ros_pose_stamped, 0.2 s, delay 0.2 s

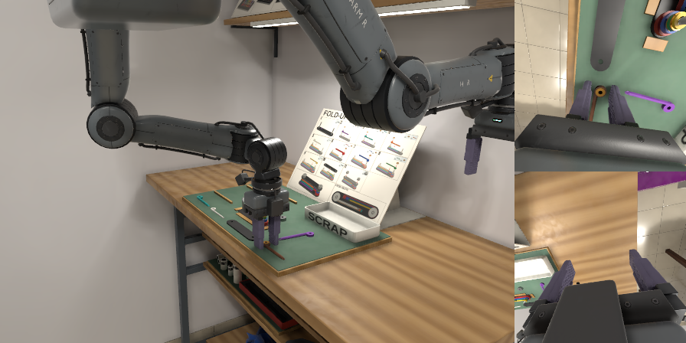R 636 -194 224, 0 0 -100, 0 -100 0, 94. L 315 133 26, 0 0 -100, 100 0 0, 30. Base. Camera -161 -628 452, 49 83 -28, 86 -51 0
right_pose: {position: {x: 0.6364, y: -0.1937, z: 0.2237}, orientation: {x: 1.000, y: 0.000, z: 0.000, w: 0.000}}
right_gripper: {position: 0.0940}
left_pose: {position: {x: 0.3146, y: 0.1334, z: 0.0261}, orientation: {x: -0.705, y: -0.709, z: -0.001, w: 0.000}}
left_gripper: {position: 0.0304}
base: {forward: 0.0000, left: 0.0000, turn_left: 0.000}

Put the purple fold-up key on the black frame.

right_pose: {position: {x: 0.6365, y: -0.1938, z: 0.2239}, orientation: {x: 1.000, y: 0.000, z: 0.000, w: 0.000}}
left_pose: {position: {x: 0.3200, y: 0.1326, z: 0.0491}, orientation: {x: -0.730, y: -0.684, z: -0.002, w: 0.000}}
base: {forward: -0.0001, left: 0.0001, turn_left: 0.000}
